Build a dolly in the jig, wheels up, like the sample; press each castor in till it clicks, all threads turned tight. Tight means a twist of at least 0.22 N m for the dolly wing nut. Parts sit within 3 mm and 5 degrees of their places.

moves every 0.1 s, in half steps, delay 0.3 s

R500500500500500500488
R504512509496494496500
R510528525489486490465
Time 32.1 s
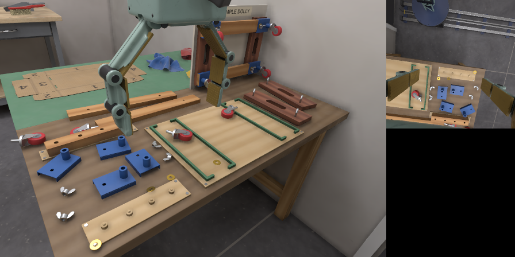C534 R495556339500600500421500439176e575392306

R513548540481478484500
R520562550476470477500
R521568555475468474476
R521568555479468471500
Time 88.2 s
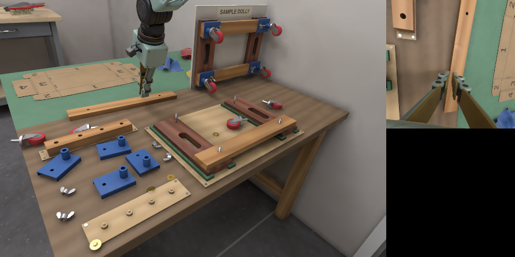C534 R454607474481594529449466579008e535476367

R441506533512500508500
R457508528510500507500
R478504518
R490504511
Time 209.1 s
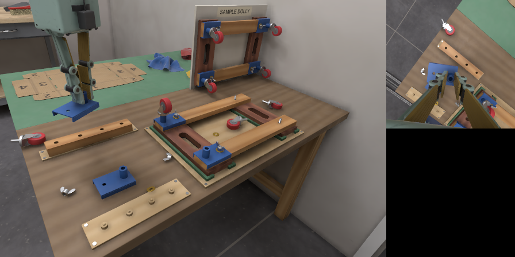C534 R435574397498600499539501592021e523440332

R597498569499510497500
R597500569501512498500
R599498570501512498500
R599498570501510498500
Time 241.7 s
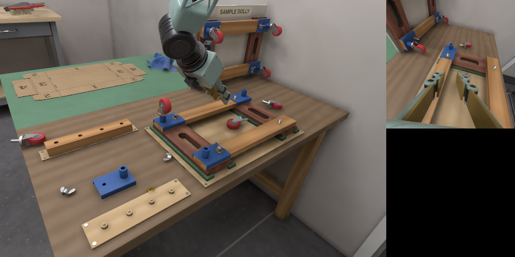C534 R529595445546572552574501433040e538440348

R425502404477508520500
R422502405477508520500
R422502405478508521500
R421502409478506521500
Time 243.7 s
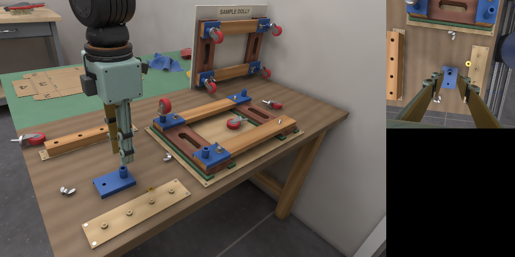C534 R460599366500600501560500420043e525427320

R497548501
R496564503499502502500
R499562502
R500548500
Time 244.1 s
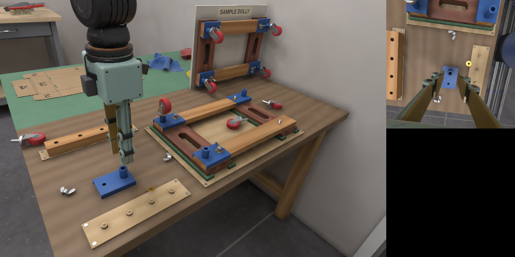C534 R460602366500600500560500420043e523430321

R500532500
R500514500
hold
hold
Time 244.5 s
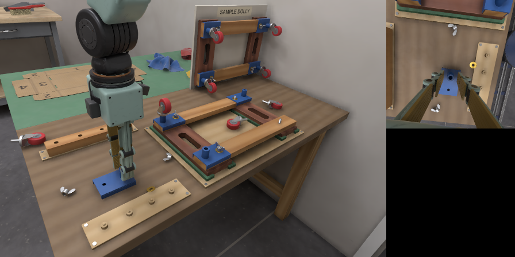C534 R460614366500600499560500420043e520436324

R500498500500500500467
R500500500
hold
hold
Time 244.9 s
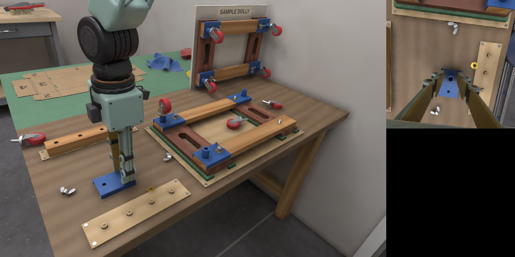C534 R460616366499600500560500420043e519438325

hold
hold
hold
hold
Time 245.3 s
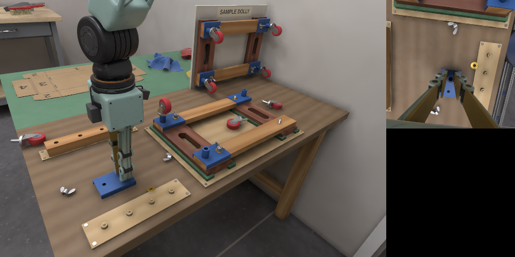C534 R460616366500600500560500420021e519438325

R500474500
R502444501
R507410504
R515394510
R542396523
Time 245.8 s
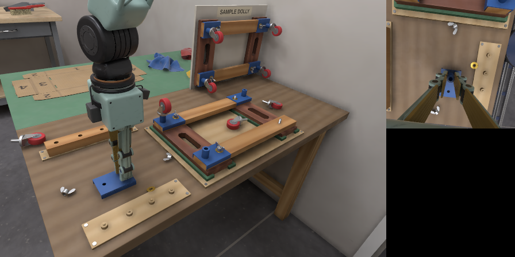C534 R460612366499600500560500420021e521434323

R568416539
R590452552
R604478557
R608494561
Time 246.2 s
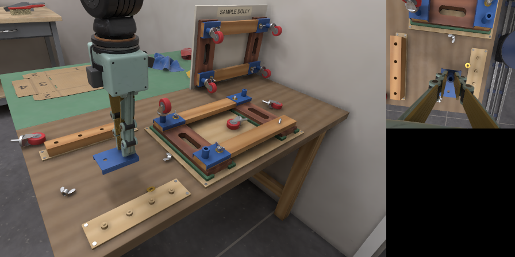C534 R466591370499600501560501420021e534419321

R608498561
R608500561
R608500561502498496500
R608500561
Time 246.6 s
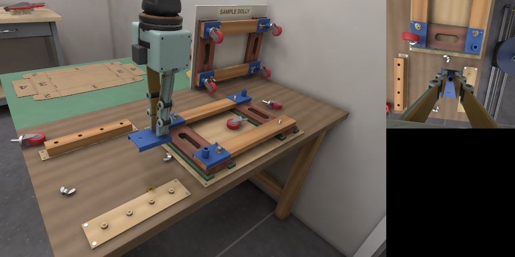C534 R489586382498600499560501420021e548413329

R609500559
R608500561
R608500561
R610500562
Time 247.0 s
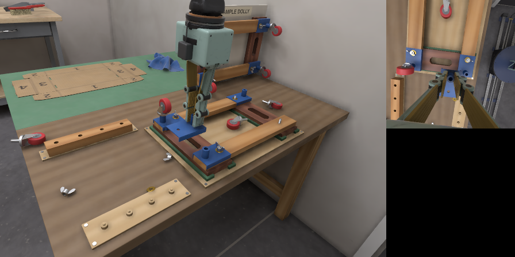C534 R510586394498600500561501420021e558411336

R610500562
R608500561
R607500563
R607498563
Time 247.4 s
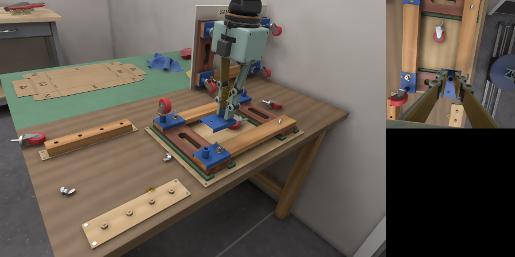C534 R533587407498600499561500420021e572410344

R608500561
R609500559
R608500561
R608502561501500498500
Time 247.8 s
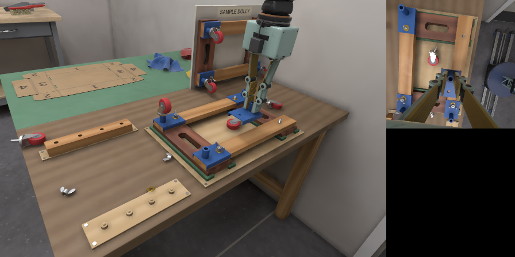C534 R560587422498600499561500420021e590411354

R606510560
R597530556
R581548548
R552556531
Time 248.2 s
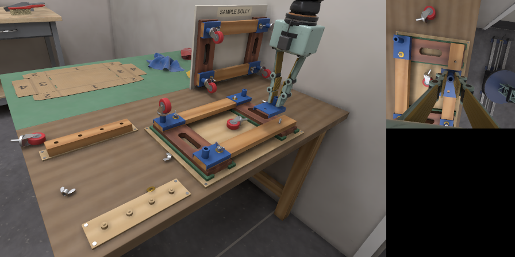C534 R581587434498600499561500421021e602413360

R522548513
R503528504
R497508501
hold
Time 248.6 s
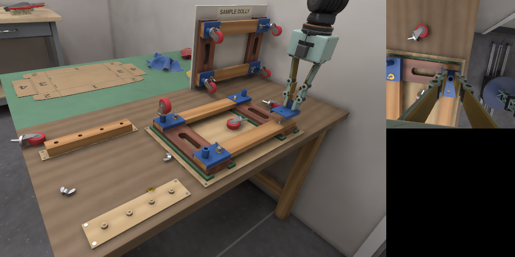C534 R598596443498600498561500420021e612421369

R500498500500498500500
hold
hold
R500500500
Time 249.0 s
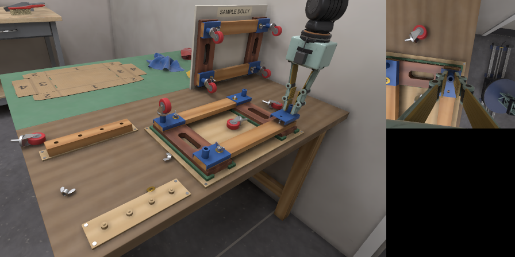C534 R599599444499600500561500420021e611423370

R501504498
R501506498499500502500
R500508500
R500508500
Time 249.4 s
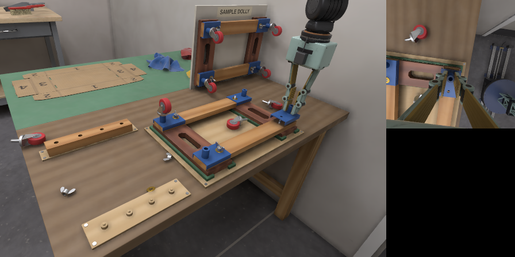C534 R599600444499600500561500421021e611423370

R500510500
R500508500
R500508500
R500508500
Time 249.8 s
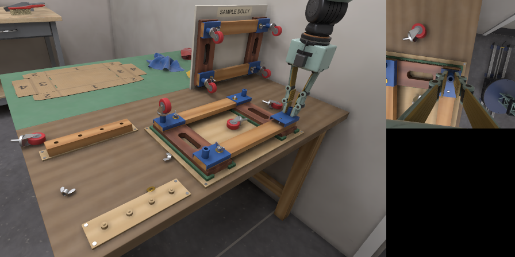C534 R599602444499600499561500421021e611425372

R500508500
R498508499
R498508499
R500508500
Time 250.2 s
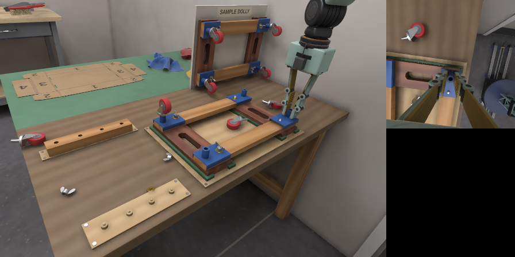C534 R599604444499600499561500421021e611426373

hold
hold
R500502500500500500519
hold
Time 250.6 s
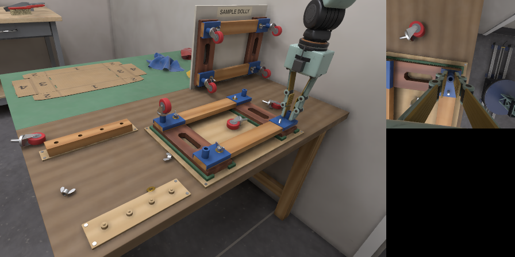C534 R599606444499600499561500421021e611427374

hold
hold
hold
hold
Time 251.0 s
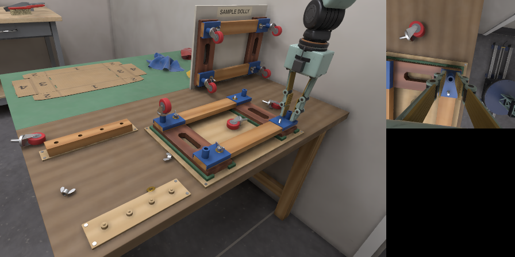C534 R599606444499600499561500421041e611427374

R501478498
R497454496
R483438485501494498500
R464442473503486495500
R440458450507476490500
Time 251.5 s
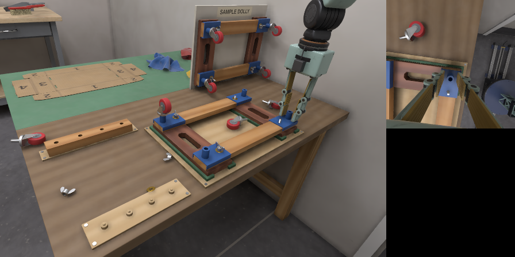C534 R599605444499600499561500421040e611426373

R420476433510468489500
R410492426511466488500
R409498427513464488500
R409498427512464490500
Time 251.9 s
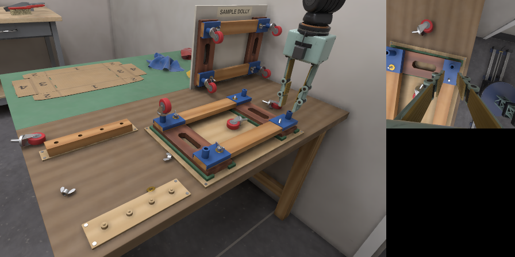C534 R589592436503600504571501430040e601413360

R413498427511466492497
R420500433510468494500
R426502438511470496500
R433500446510474498500
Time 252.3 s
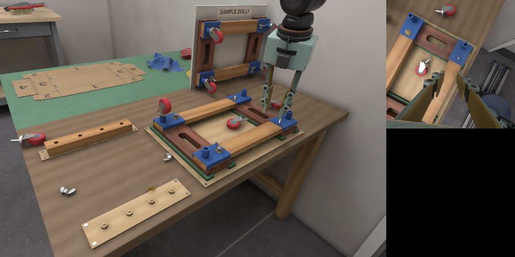C534 R569591419509598517588500452040e584407347

R440500450507476499500
R447502453505478498500
R452502458507480499500
R453502461507480499500
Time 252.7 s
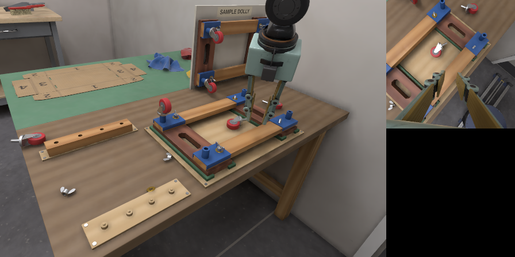C534 R553591406508596527596500472037e573404337

R454502461506482501500
R453500461506482501500
R454500459506480501500
R447500458509478500500
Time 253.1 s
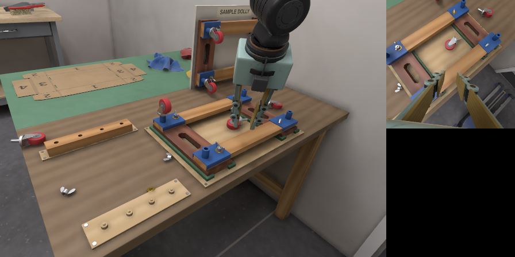C534 R542591397505594534599500487037e565403331

R443502453511478501500
R435500447510474503500
R430498443510472503500
R421498438513470505500
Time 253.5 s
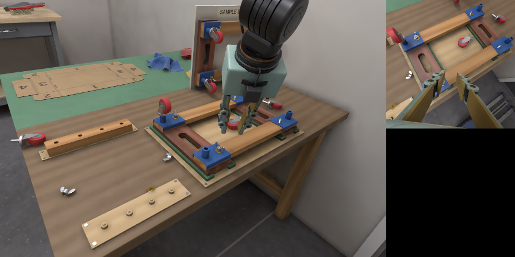C534 R533591389500592540600500500037e560403325

R412500431515466505497
R409500427515464505500
R407500426514462507500
R411510428513462509500
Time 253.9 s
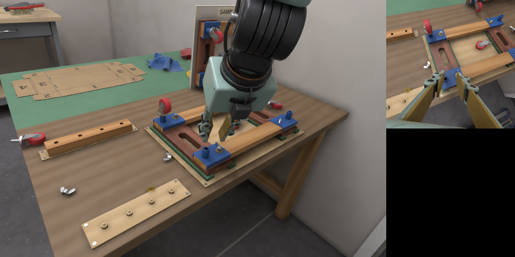C534 R515591375488587548597500524037e546404313

R414526430511464510500
R428550443509470509500
R447574458505478507500
R471574478504486506500
